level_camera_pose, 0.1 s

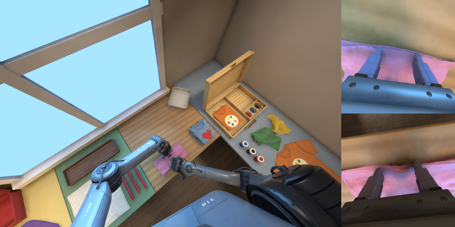R 33 947 -1, -4 100 5, -76 0 -65, 64. L -29 946 69, 4 100 -6, 76 0 65, 64. Base. Head -25 67. Camera 966, 0 92 40, 100 0 0
R508737250496600505424500435064 L493737267504600494576500565064 B500500500 E500500

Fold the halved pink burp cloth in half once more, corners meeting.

R508738250 L493738267505600494576500565064
